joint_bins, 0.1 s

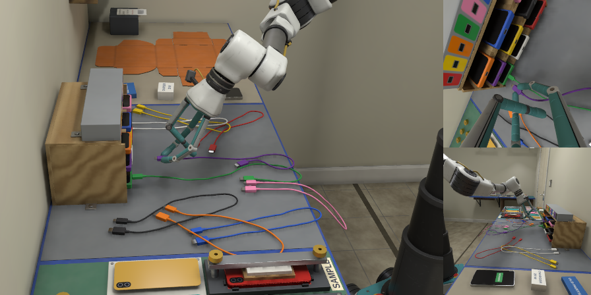R joints 45 37 -66 94 22 -78 -101, 697 -246 938, 50 -20 -84, -76 35 -54, 37, tips 0 54 154, 10 2 198, -11 2 198. Torso joints 520. Base. Camera 1139 751 1596, -44 -74 -50, -87 48 5

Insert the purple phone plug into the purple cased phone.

129 127 128 124 129 130 126 32 128 128 128 128 128 128 128 128 128 128 128 128 128
